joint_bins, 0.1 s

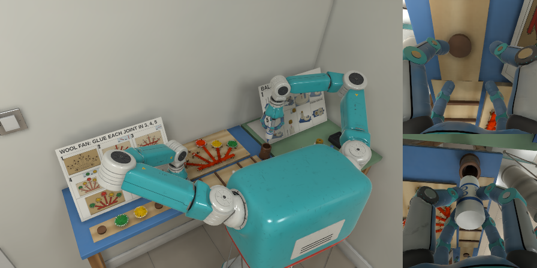R joints 109 62 -81 114 113 -87 -72, 401 -173 983, 0 0 -100, -83 56 0, 27, tips 0 -20 123, 20 0 123, 0 20 123, -20 0 123. L joints 109 83 -113 134 -86 62 120, 346 299 846, 2 -1 -100, 59 81 0, 67, tips 0 40 123, 41 0 124, 0 -40 123, -40 0 124. Torso joints 339. Base. Camera -418 555 1834, 69 -32 -65, -41 -91 2

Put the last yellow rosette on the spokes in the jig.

128 128 128 128 128 128 128 24 128 128 128 128 128 127 128 128 128 128 128 128 125 146 126 127 128 132 107 137 128 128 128 128 128 128 128 128 128 128 128 128 128 128 128 128
